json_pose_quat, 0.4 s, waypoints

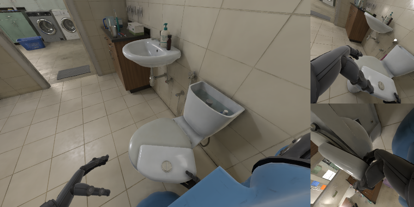R 261 -241 12, 81 43 41, 36 19 -91, 67, tips 17 5 123, 27 88 125, 6 88 124, -16 88 121. L 381 89 244, -13 -87 -48, -99 9 11, 96, tips 17 13 122, 29 -106 124, 6 -107 125, -18 -107 121. Head -28 46. Camera 221 -38 708, 62 -33 -72, -47 -88 0
{"right": {"position": [0.261, -0.241, 0.012], "rotation": [0.719, -0.467, 0.281, -0.432], "gripper": 0.067, "thumb": [0.017, 0.005, 0.123], "index": [0.027, 0.088, 0.125], "middle": [0.006, 0.088, 0.124], "ring": [-0.016, 0.088, 0.121]}, "left": {"position": [0.381, 0.089, 0.244], "rotation": [0.406, 0.600, -0.617, 0.308], "gripper": 0.096, "thumb": [0.017, 0.013, 0.122], "index": [0.029, -0.106, 0.124], "middle": [0.006, -0.107, 0.125], "ring": [-0.018, -0.107, 0.121]}, "head": [-0.488, 0.796]}

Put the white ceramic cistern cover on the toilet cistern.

{"right": {"position": [0.267, -0.227, 0.012], "rotation": [0.689, -0.448, 0.311, -0.477], "index": [0.028, 0.089, 0.125], "middle": [0.006, 0.089, 0.124]}, "head": [-0.487, 0.797]}
